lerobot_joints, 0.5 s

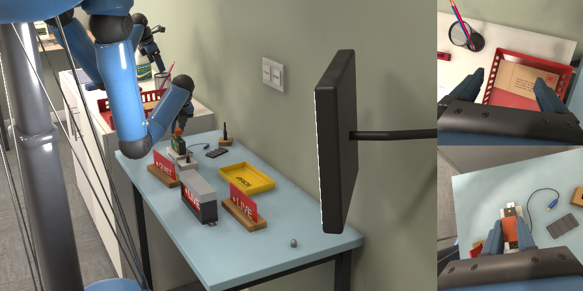R joints -29 1 113 23 -93 135, 407 63 128, 10 49 -86, 98 -19 0, 26. L joints 31 31 97 3 -103 142, 586 509 260, 39 17 -90, -9 -97 -22, 94. Torso joints 725. Base. Camera -508 -1575 824, 51 77 -38, 82 -57 -5
{"right_j1.pos": -28.9, "right_j2.pos": 0.9, "right_j3.pos": 112.8, "right_j4.pos": 22.7, "right_j5.pos": -92.9, "right_j6.pos": 135.4, "right_grip.pos": 28, "left_j1.pos": 31.4, "left_j2.pos": 30.6, "left_j3.pos": 97.3, "left_j4.pos": 3.4, "left_j5.pos": -102.7, "left_j6.pos": 142.5, "left_grip.pos": 100, "t1.pos": 725.5, "forward.pos": 0.0, "left.pos": 0.0, "turn_left.pos": 0.0}

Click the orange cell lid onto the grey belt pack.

{"right_j1.pos": -28.6, "right_j2.pos": 0.6, "right_j3.pos": 111.2, "right_j4.pos": 22.7, "right_j5.pos": -91.2, "right_j6.pos": 134.5, "right_grip.pos": 0, "left_j1.pos": 31.4, "left_j2.pos": 30.6, "left_j3.pos": 97.3, "left_j4.pos": 3.4, "left_j5.pos": -102.6, "left_j6.pos": 142.4, "left_grip.pos": 100, "t1.pos": 725.5, "forward.pos": 0.0, "left.pos": 0.0, "turn_left.pos": 0.0}
